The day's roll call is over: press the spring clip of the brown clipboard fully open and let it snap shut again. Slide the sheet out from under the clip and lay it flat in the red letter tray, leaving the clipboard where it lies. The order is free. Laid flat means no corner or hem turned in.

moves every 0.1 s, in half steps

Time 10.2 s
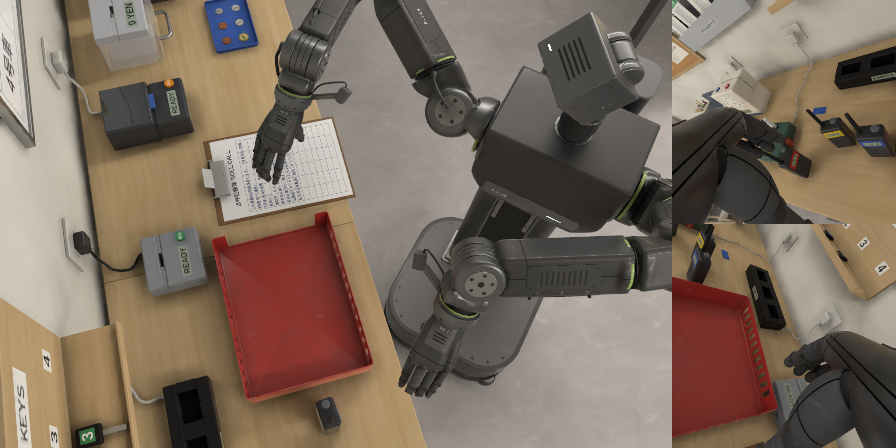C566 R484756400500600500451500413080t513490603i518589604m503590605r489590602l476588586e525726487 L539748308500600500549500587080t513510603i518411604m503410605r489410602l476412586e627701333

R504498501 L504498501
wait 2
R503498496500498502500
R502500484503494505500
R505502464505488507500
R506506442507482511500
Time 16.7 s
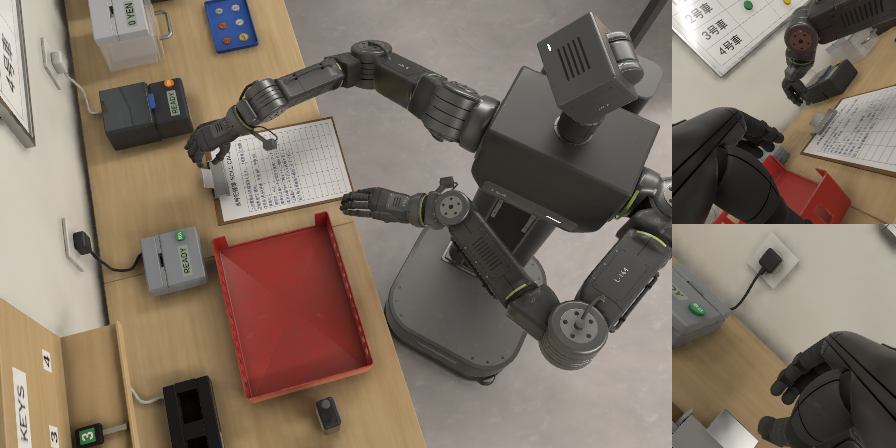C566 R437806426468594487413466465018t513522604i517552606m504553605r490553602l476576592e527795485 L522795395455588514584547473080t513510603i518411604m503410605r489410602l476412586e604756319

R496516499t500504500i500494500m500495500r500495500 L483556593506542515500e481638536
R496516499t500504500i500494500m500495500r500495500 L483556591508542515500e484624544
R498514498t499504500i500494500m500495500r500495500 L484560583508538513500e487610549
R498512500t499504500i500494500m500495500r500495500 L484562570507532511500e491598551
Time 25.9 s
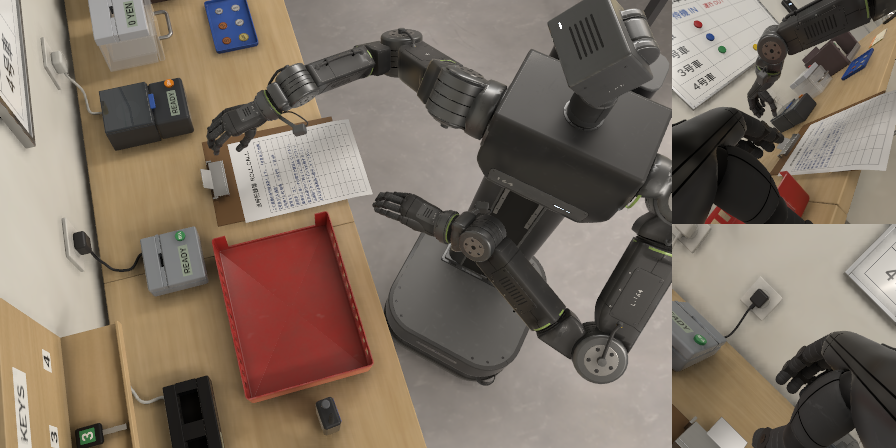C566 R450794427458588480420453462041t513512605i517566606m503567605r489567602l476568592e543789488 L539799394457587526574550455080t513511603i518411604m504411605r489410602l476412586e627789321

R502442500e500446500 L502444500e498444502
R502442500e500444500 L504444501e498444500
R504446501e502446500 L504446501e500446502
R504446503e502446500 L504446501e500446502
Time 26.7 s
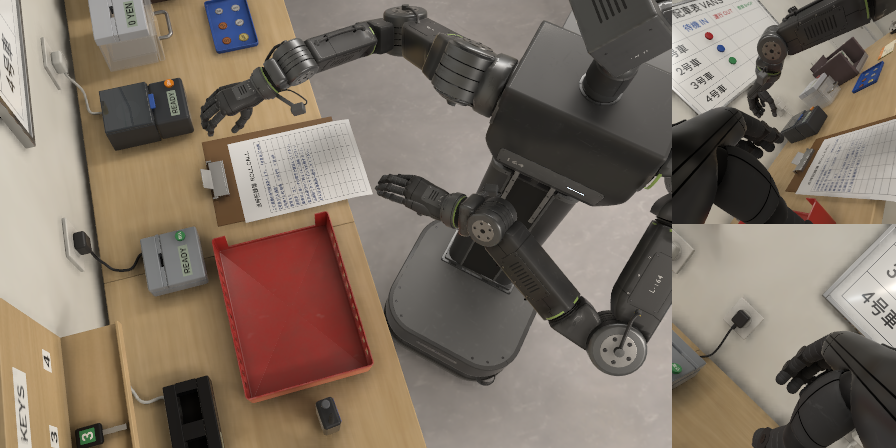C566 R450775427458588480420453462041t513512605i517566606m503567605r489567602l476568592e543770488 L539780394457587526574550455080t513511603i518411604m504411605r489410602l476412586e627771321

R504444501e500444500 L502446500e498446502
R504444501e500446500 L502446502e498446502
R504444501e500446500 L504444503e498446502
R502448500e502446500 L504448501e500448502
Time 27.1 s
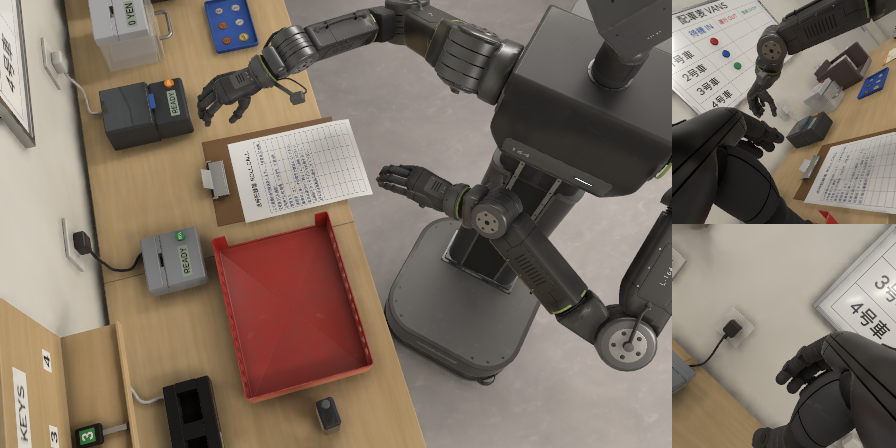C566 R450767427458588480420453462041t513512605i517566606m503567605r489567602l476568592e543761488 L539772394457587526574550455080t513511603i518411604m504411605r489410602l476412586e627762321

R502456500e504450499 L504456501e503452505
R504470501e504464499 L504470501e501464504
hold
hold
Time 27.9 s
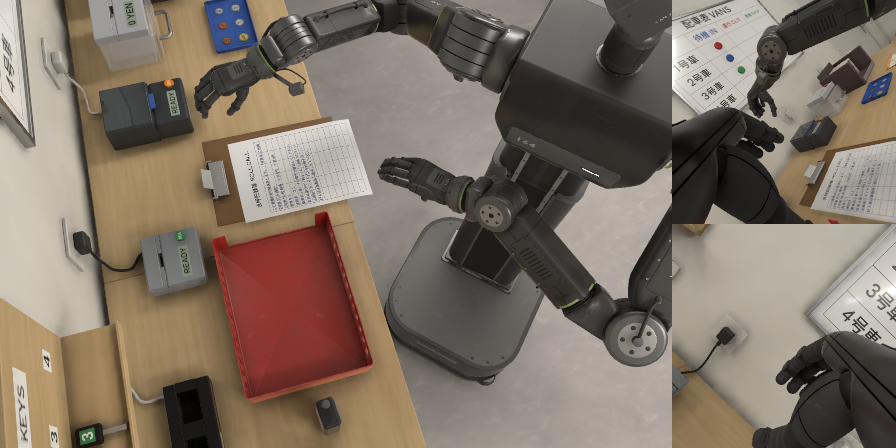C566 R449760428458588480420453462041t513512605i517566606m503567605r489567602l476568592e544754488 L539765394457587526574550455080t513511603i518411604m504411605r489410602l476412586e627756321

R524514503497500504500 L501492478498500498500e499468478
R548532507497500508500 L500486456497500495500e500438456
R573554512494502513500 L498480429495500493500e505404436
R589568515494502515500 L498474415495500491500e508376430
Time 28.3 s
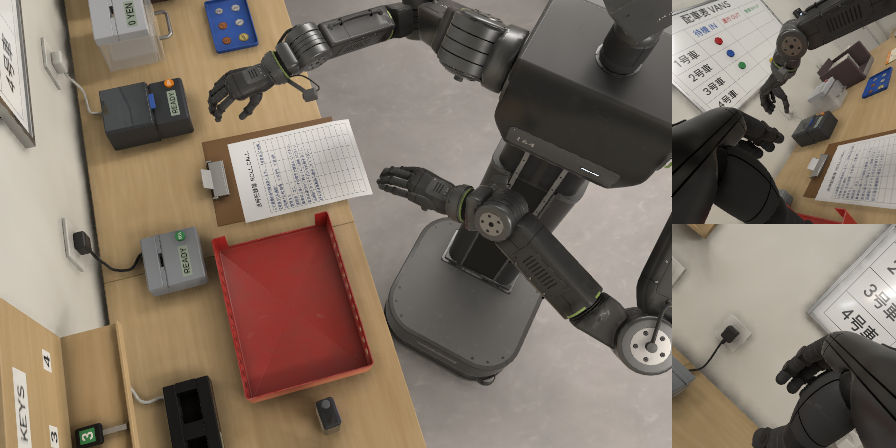C566 R457766429453586479422449464042t513512605i517566606m503567605r489567602l476568592e553758488 L539763387460588525575547454080t513511603i518411604m504411605r489410602l476412586e628748315

R599578516492502517500 L498470403495502489500e510344431
R605584517491500519500 L497468396495502489500e506306440
R607586517489500519500 L495468392495502489500
R606588519491500519500 L493468392495500489500e484232500
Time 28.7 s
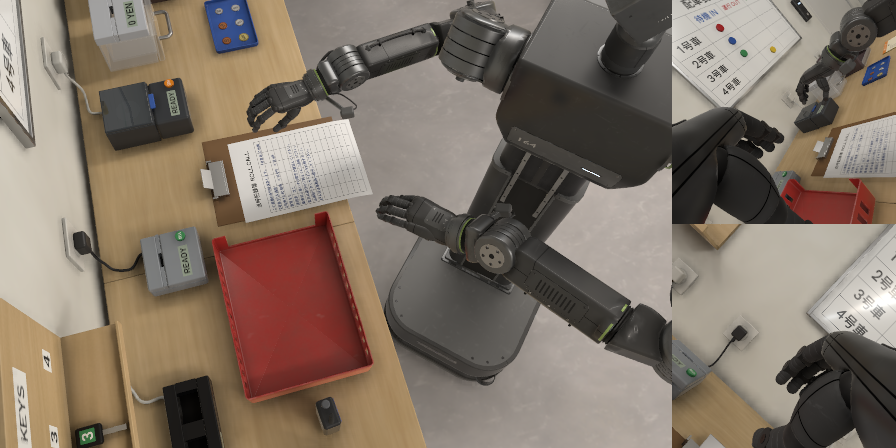C566 R471778431445580476427440467042t513512605i517566606m503567605r489567602l476568592e578761483 L538759372465591523577542452080t513511603i518411604m504411605r489410602l476412586e629720305

R606586519492502517500 L491466392495500489500
R606584519492502517500 L492464386495498489500e448224594
R610580520492504517500 L493460382493498489500e460306597
R615576518492508517500e579458485 L495460382493500489500e475386573
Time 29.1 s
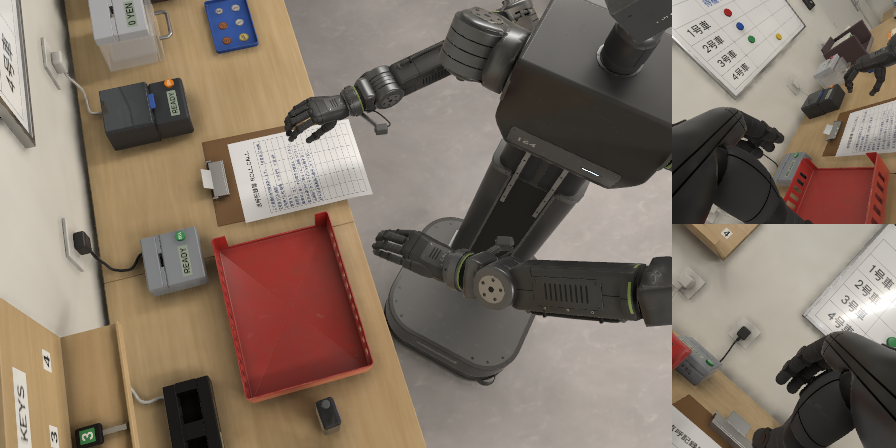C566 R490793434435571473434430472042t513512605i517566606m503567605r489567602l476568592e597756479 L536753351470593521580536452080t513511603i518411604m504411605r489410602l476412586e623677315

R619570517492512517500e564454487 L498464387492502487500e485440546
R621568517492514515500e547456497 L498468387494502487500e493472521
R621568517494516515500e527462506 L498470389494500487500e497492508
R617568519494516515500e510474512 L496470388494500487500e493500503
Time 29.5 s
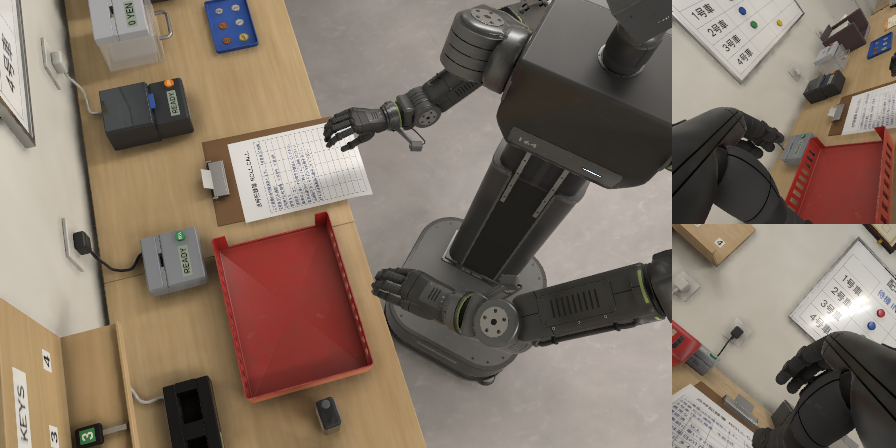C566 R510804436426563476440422481042t513512605i517566606m503567605r489567602l476568592e607749477 L535748332477596519582529450080t513511603i518411604m504411605r489410602l476412586e621669320

R604570519496518516500e492494511 L493470392494500487500e490510499
R589574517496516514500e479514505 L493470394494500487500e484516498
R563576511496514512500e465536501 L494472398493500489500e483524494
R540578506497512510500e454550497 L496474400493500489500e481532491
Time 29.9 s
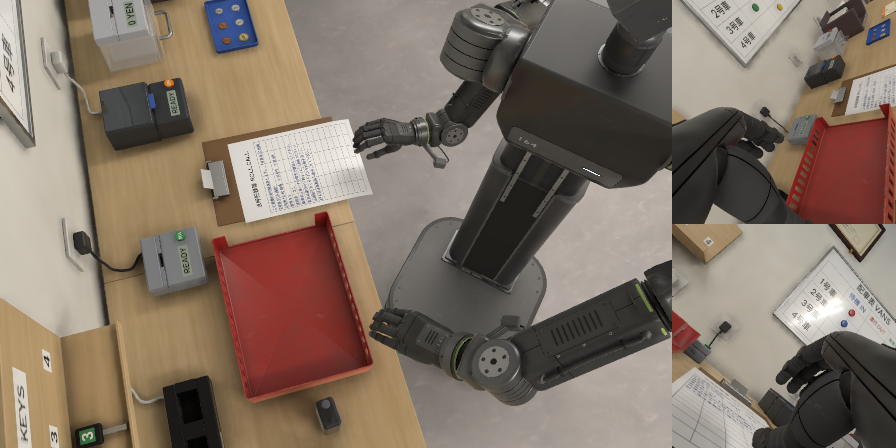C566 R524816439419556482445417488042t513512605i517566606m503567605r489567602l476568592e605750478 L534743314484597516583522449080t513511603i518411604m504411605r489410602l476412586e619672320

R518570503499512508500e448554497 L495476410495500491500e481538489
R506562503499510506500e448550495 L495478423495500493500e481540489
R500542502e464534495 L497484449497500495500e487528492
Re480518497
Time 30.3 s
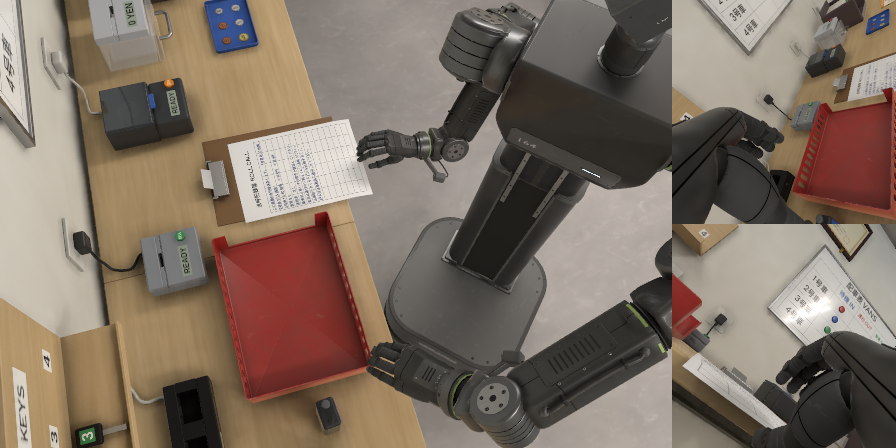C566 R525825439416553486448415492042t513512605i517566606m503567605r489567602l476568592e598758477 L533740301488598514584517448080t513511603i518411604m504411605r489410602l476412586e616678318

hold
hold
hold
hold
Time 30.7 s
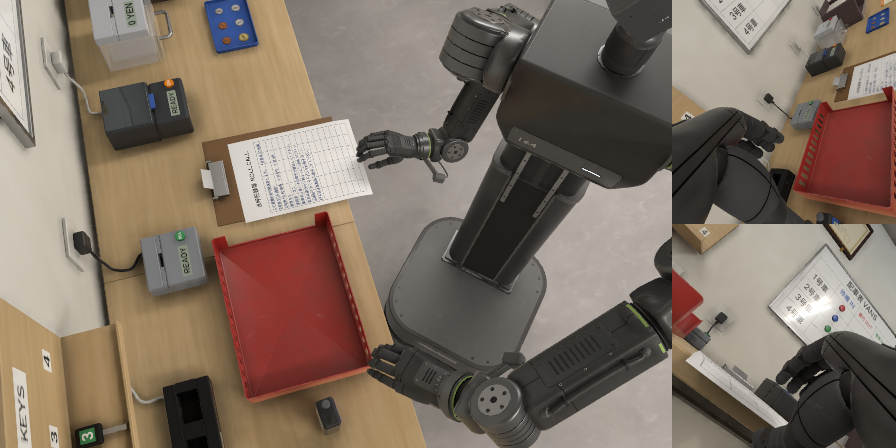C566 R525826439416553486448415492042t513512605i517566606m503567605r489567602l476568592e597759477 L533740301488598513584517448080t513511603i518411604m504411605r489410602l476412586e616678318

hold
R502500502
R499500504
L502498502
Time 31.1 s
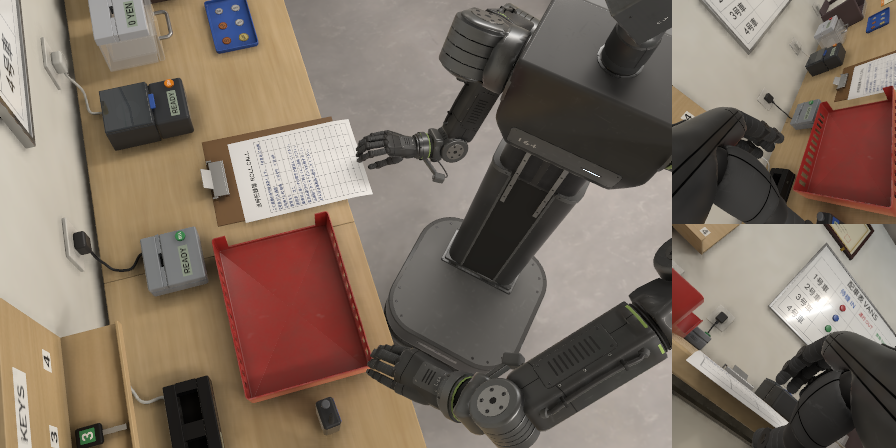C566 R525826439416553486448415491042t513512605i517566606m503567605r489567602l476568592e597759477 L533740301488598513584517448080t513511603i518411604m504411605r489410602l476412586e616679318

R499500504
hold
L502500502
hold
hold
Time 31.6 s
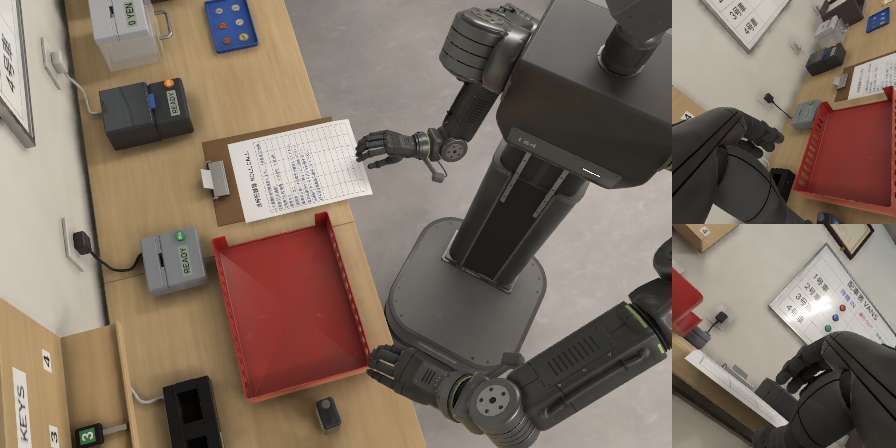C566 R525826439416553486448415491042t513512605i517566606m503567605r489567602l476568592e596759477 L533740301488598513584517448080t513511603i518411604m504411605r489410602l476412586e616679318

R496508499t500503500i500498500m500499500r500498500l500499499
R490516499t500504500r500495500l500496499e478516497
R482520495i500496500m500496500l500497500e470520500
R478516497t500503500i500498500m500499500r500495500l500495500e465518503
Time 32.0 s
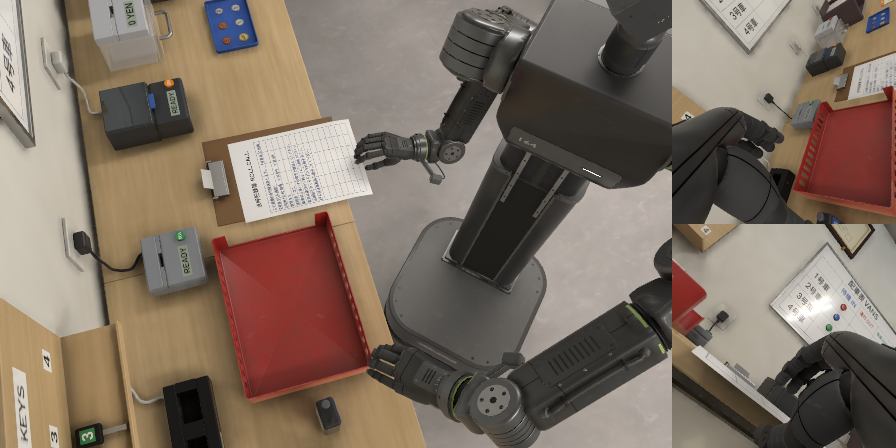C566 R523828439416553486448415491037t513515605i517564606m503565605r489563602l476565591e594761477 L533740301488598513584517448080t513511603i518411604m504411605r489410602l476412586e616679318

R476512497500502500500i500497500m500498500r500498500e474514500
R478506499t500505500i500494500m500495500r500495500l501495500
R482502497t500505500i500494500
R486498498t500505500i500493500m500495500r500495500l500495500
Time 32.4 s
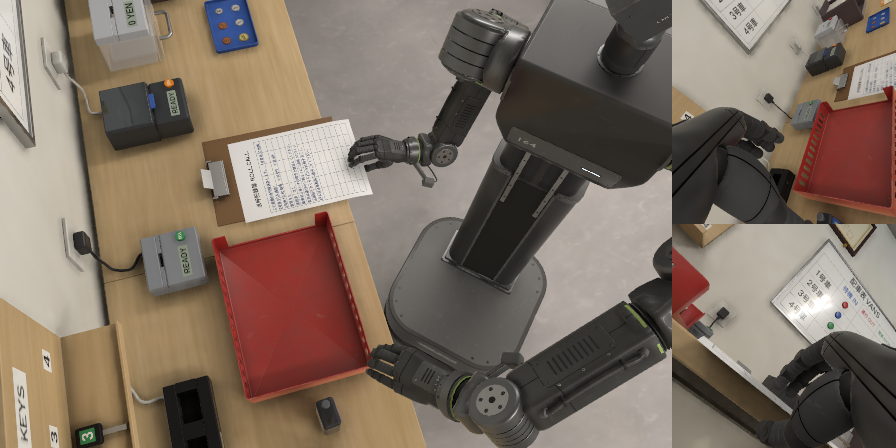C566 R519830438416553486448415492027t513520605i517558606m503560605r489558602l477560592e590763477 L533740301488598513584517448080t513511603i518411604m504411605r489410602l476412586e616678318

R492494499t500505500m500495500r500496500
R494492499t500505500i500494500m500495500r500495500l500495500
R498492502t500505500m500495500r500496500l500496500
R498492502t500505500i500495500m500495500r500495500l500495500
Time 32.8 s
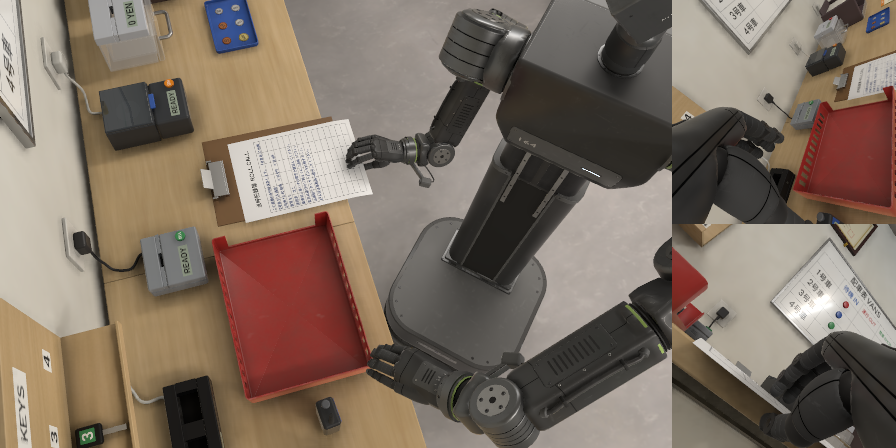C566 R518829438416553486448415492016t513525605i517553606m503555605r489553602l477555592e590762477 L533740301488598513584517448080t513511603i518411604m504411605r489410602l476412586e616678318

R498492502t500505500m500495500r500496500l500496500
R498492500t500506500i500495500m500495500r500494500l500495500
R498492500t500506500i500493500m500495500r500494500l500495500
R498492500t500506500i500493500m500495500r500494500l500495500
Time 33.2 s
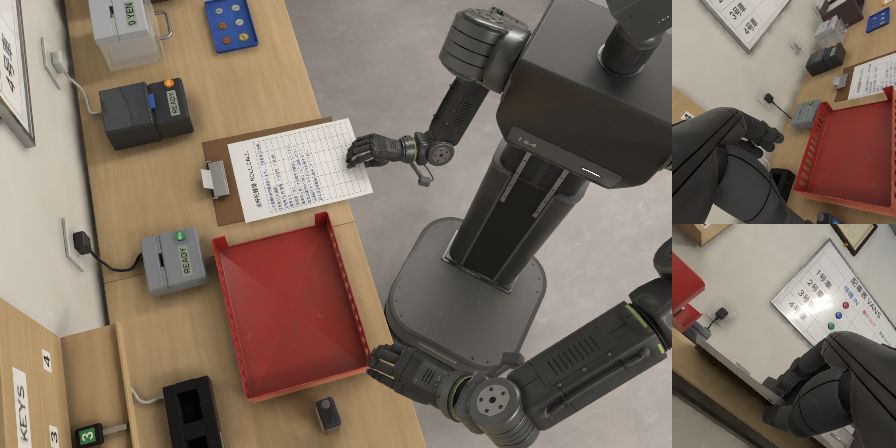C566 R517827438416553486448415492003t513532605i517547606m503548605r489546603l476549592e590762478 L533740301488598513584517448080t513511603i518411604m504411605r489410602l476412586e616678318

Rt500506500i500492498m500495500r500494500l500495500
Rt499507499i500493498m500495500r500494500l501495500
R500490500t500506499i500496499m500494500l501495500
R500478500t500504498m500494499l500496500
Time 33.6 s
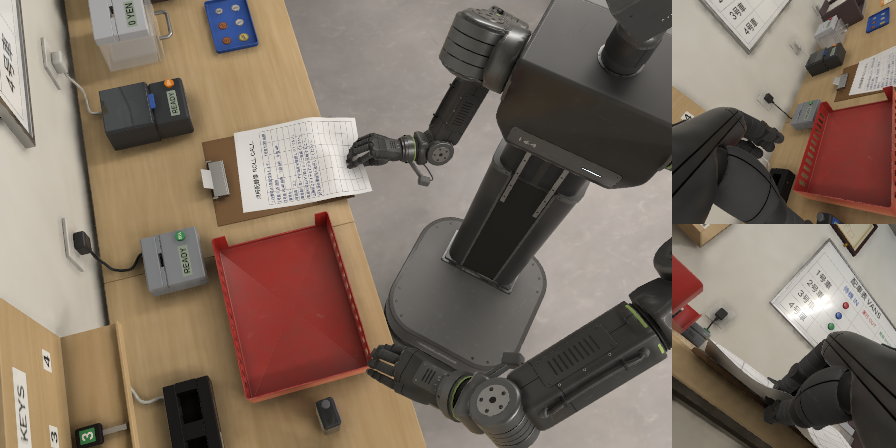C566 R517827438416553486448415492000t512532606i518543606m503543606r489540603l477542592e590761478 L533740301488598513584517448080t513511603i518411604m504411605r489410602l476412586e616679318

R496460499499498504500t501509497i499495498m501498498
R494444501499498506500
R486422498499496510500t501510498
R478404497498494514500
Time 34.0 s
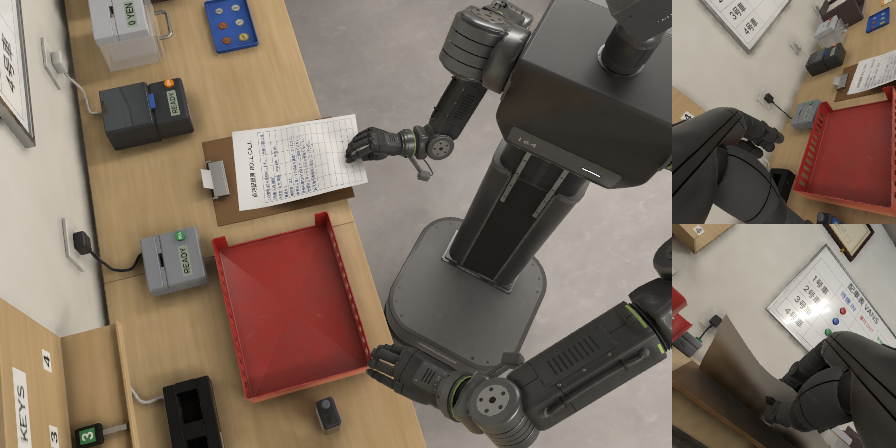C566 R515818437415551486450414492000t512533606i518544606m504543605r489539603l476540592e592757481 L533740301488598513584517448080t513511603i518411604m504411605r489410602l476412586e616678318

R471388494497492518500i500494498m500498500
R465382493495490520500e490456539
R457380492495490521500e481462538
R449384489495490521500
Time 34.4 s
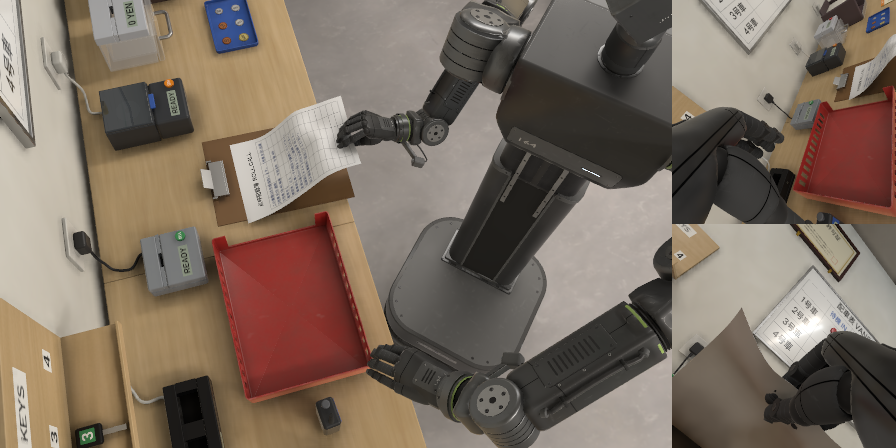C566 R510800436412543481458410491000t512533606i518544606m504543606r489539603l476540592e592750487 L533740301488598513584517448080t513511603i518411604m504411605r489410602l476412586e616679318

R441386488495490523500e479480521
R437386485493490521500e486490510
R437386485493490519500e500496502
R441384488496490514500e508498497
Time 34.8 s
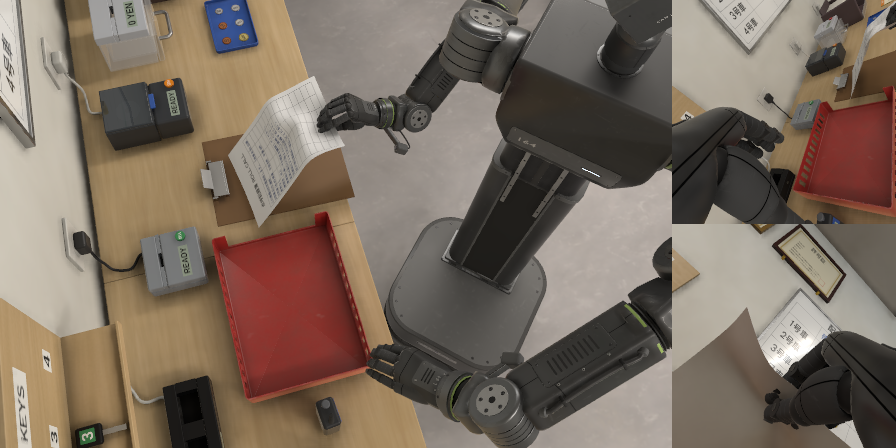C566 R499781433409532474469405492000t512533606i518544606m504543606r489539603l476540592e589747490 L533740301488598513584517448080t513511603i518411604m504411605r489410602l476412586e616679318

R445380488497490510500e515498496
R451378491499488506500e510496497
R453376491499488504500e502498500
R455378490500488502500e489498507
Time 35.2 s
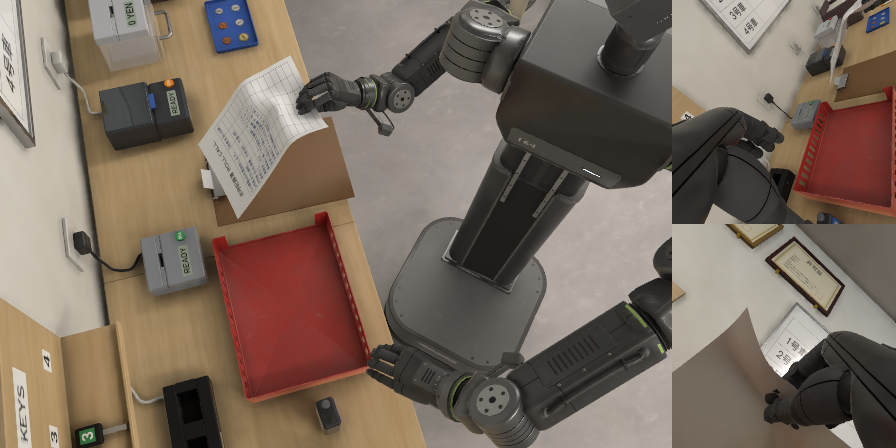C566 R489761431410528468473404491000t512533606i518544606m504543606r489539603l476540592e591746490 L533740301488598513584517448080t513511603i518411604m504411605r489410602l476412586e616679318

R457386488500486502500e474498512
R464400483498482502500e463496517
R475426476500474502500e459494518
R484450469500468500500e455492518
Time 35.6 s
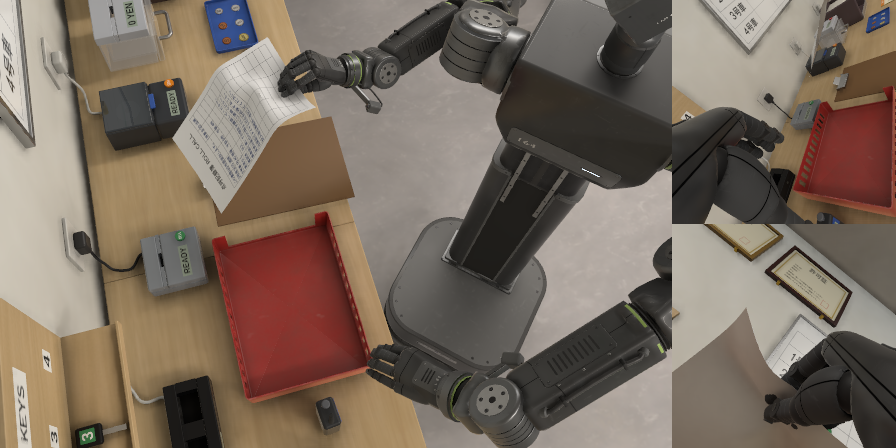C566 R483744428413528459475404488000t512533606i518544606m504543606r489539603l476540592e586745493 L533740301488598513584517448080t513511603i518411604m504411605r489410602l476412586e616679318

R493472463500462500500e455494516
R497486461500458500500e451496515
R500496458500456500500e445496514
R500498458500454498500e439494516
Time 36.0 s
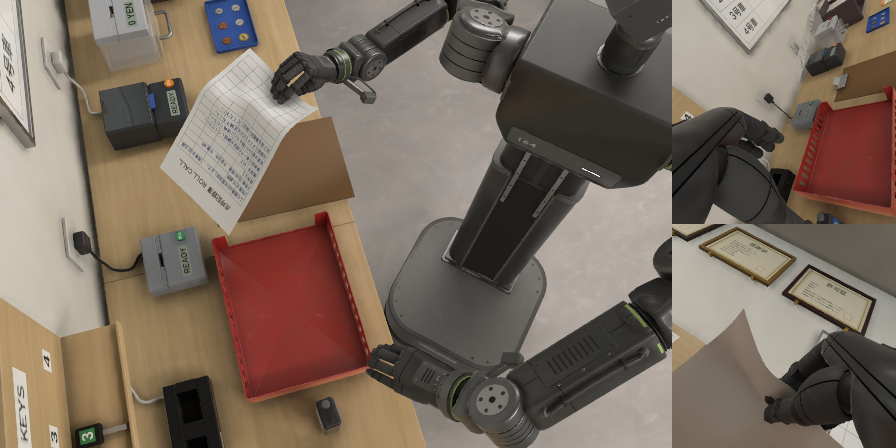C566 R482740421425528440478404482000t512533606i518544606m504543606r489539603l476540592e578744495 L533740301488598513584517448080t513511603i518411604m504411605r489410602l476412586e616679318

R500500456500454498500e435492515
R500498456502454498500e429490514
R503498454502454498500e423486513
R503498454502454498500e418484511
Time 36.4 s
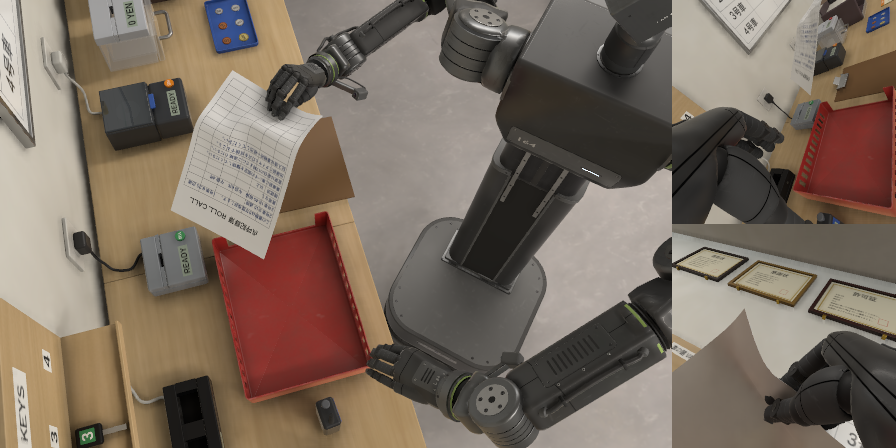C566 R482740412444529423483404476000t512533606i518544606m504543606r489539603l476540592e567742498 L533740301488598513584517448080t513511603i518411604m504411605r489410602l476412586e616678318

R503500454502454498500e414482506
R500498456502454498500e411482501
R500498456502454498500e408480497
R501498454502454498500e406484491
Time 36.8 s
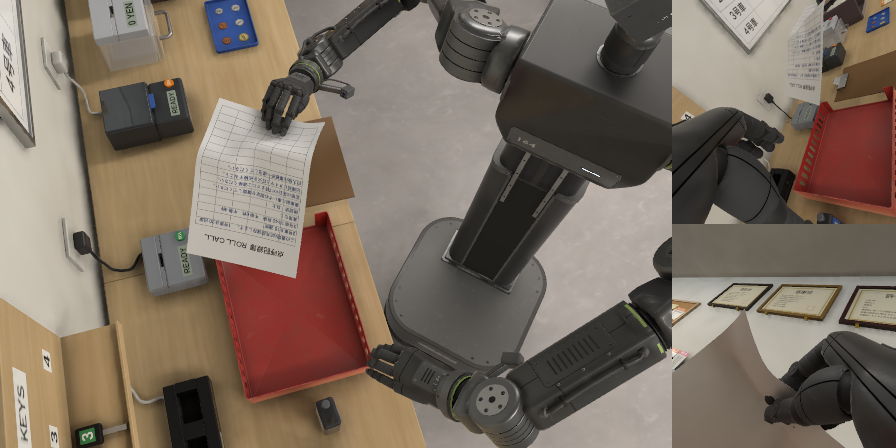C566 R482740404466531411489405471000t512533606i518544606m504543606r489539603l476540592e552739498 L533740301488598513584517448080t513511603i518411604m504411605r489410602l476412586e616678318

R501498454502454500500e407488483
R501498452502454500500e409496475
R499498451502456500500e411500469
R499498451502456500500e412502463
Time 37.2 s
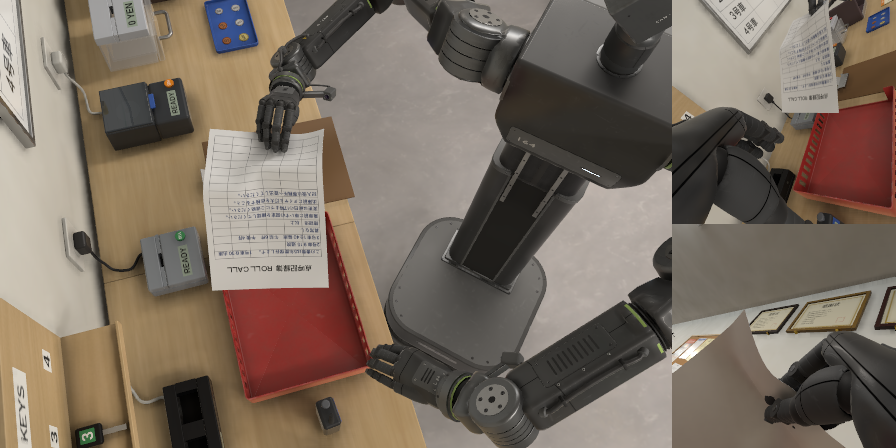C566 R482741396491532406497405468000t512533606i518544606m504543606r489539603l476540592e537738495 L533740301488598513584517448080t513511603i518411604m504411605r489410602l476412586e616678318

R499496451502456500500e413504457
R501496452502454500500e414506449
R501496452504456501500e417504446
R501498454504456501500
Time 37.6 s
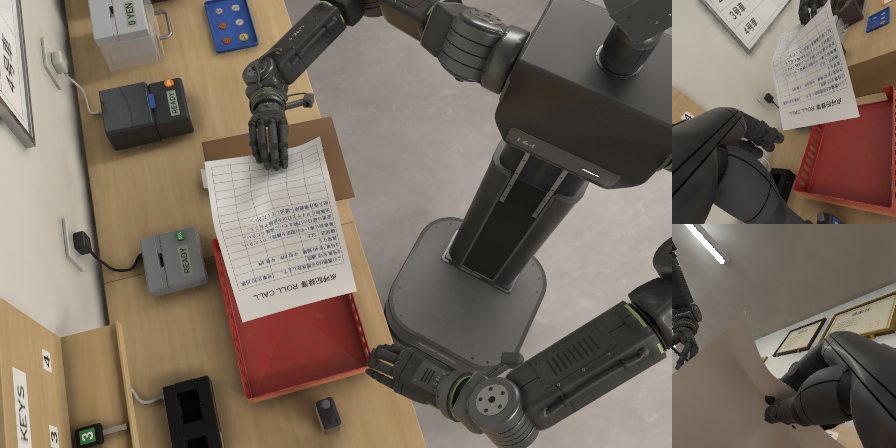C566 R482740388516532407505405468000t512533606i518543606m504543606r489539603l476540592e523739487 L533740301488598513584517448080t513511603i518411604m504411605r489410602l476412586e616678318

R500498458504462501500
R501498466502468500500
R503496478
hold
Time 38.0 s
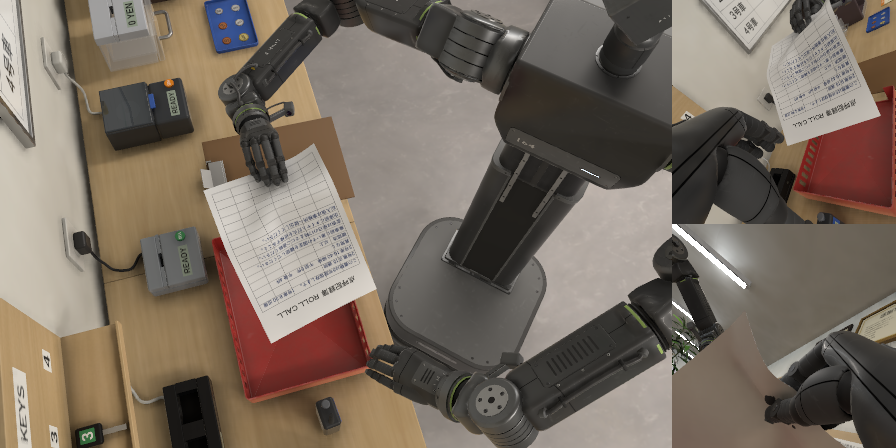C566 R482740381534534412512406468000t512533606i518543606m504543606r489539603l476540592e512736480 L533740301488598513584517448080t513511603i518411604m504411605r489410602l476412586e616678318

hold
hold
R504498503
hold
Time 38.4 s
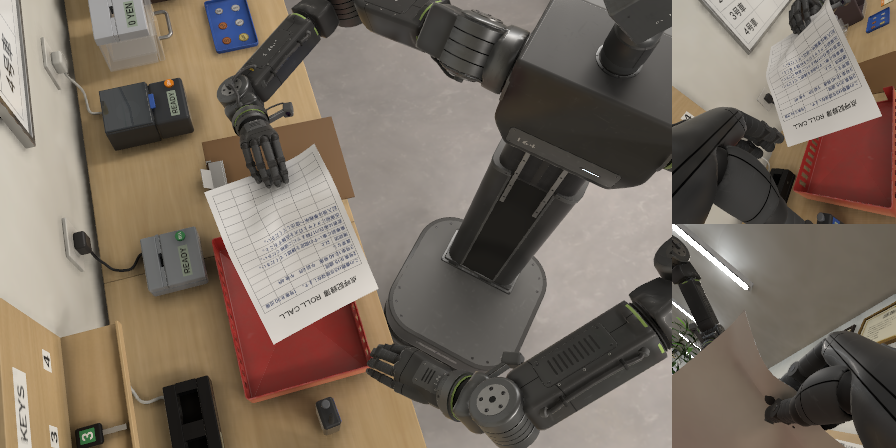C566 R483740381534534412512406468000t512533606i518543606m504543606r489539603l476540592e511736479 L533740301488598513584517448080t513511603i518411604m504411605r489410602l476412586e616678318

hold
hold
R506498501
R506498501500498502500
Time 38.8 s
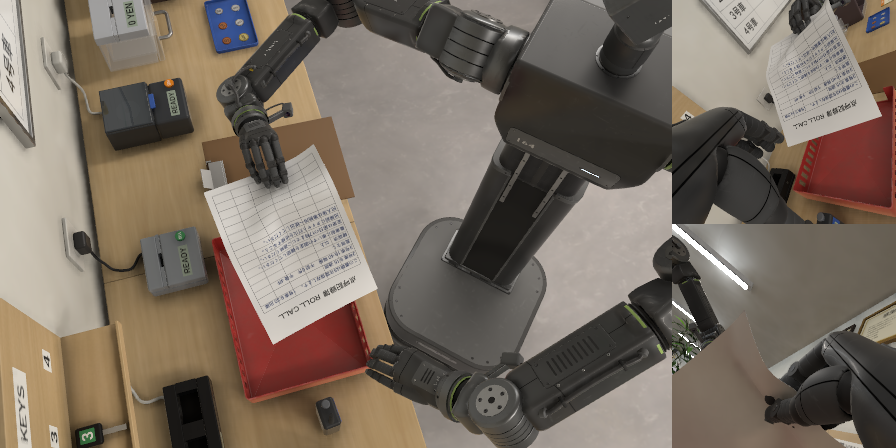C566 R483740381534534412512406468000t512533606i518543606m504543606r489539603l476540592e512736479 L533740301488598513584517448080t513511603i518411604m504411605r489410602l476412586e616678318

hold
hold
R504498501500500500500
hold
hold
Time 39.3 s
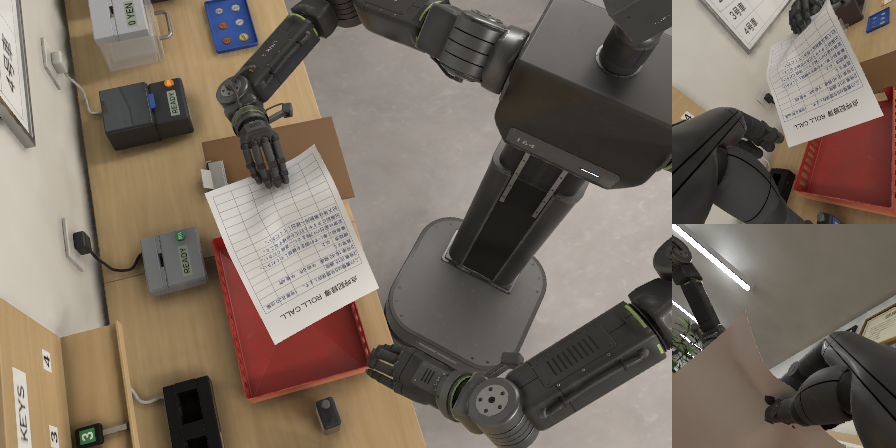C566 R483740381535534413513406468000t512533606i518543606m504543606r489539603l476540592e511736479 L533740301488598513584517448080t513511603i518411604m504411605r489410602l476412586e616678318

hold
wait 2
R502522500500506500500
R500546498500514500500
R496576497500524500500
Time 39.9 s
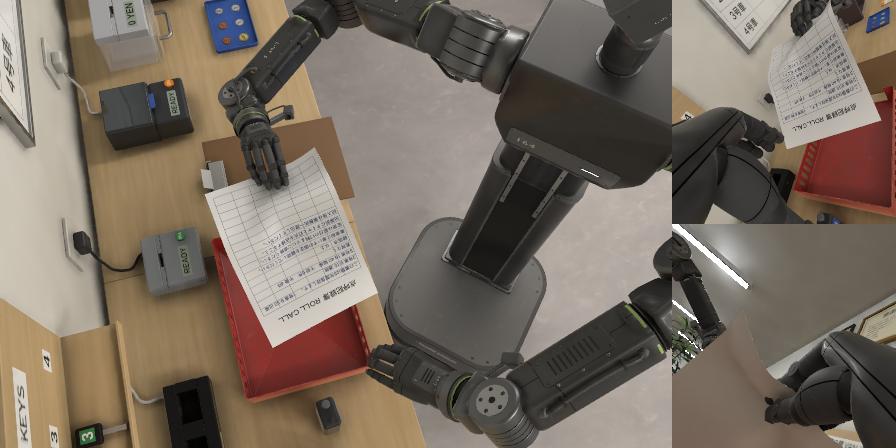C566 R483743381533534412511406468000t512533606i518543606m504543606r489539603l476540592e512737479 L533740301488598513584517448080t513511603i518411604m504411605r489410602l476412586e616678318

R496592497500528500500
R496604497502526500500
R498606498504522501500
R500604498506514503500
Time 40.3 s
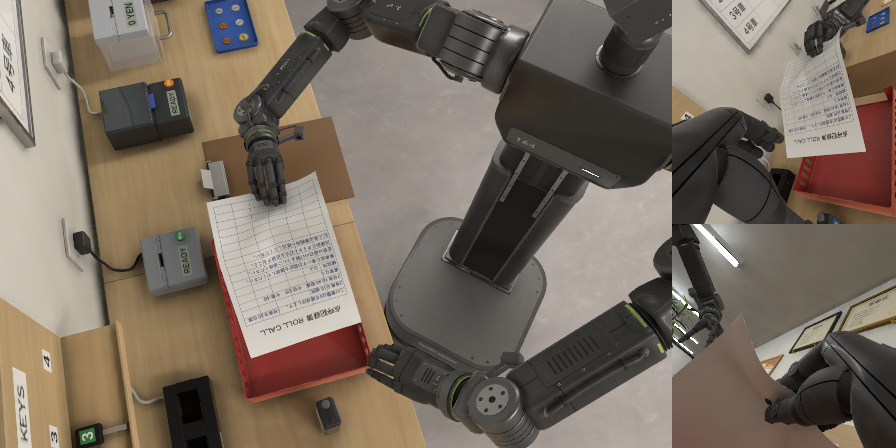C566 R481760380519534408506406466000t512533606i518543606m504543606r489539603l476540592e517746479 L533740301488598513584517448080t513511603i518411604m504411605r489410602l476412586e616678318

R502602498508508503500
R502598500512502504500
R502596500518500503500
R502592500524500503500
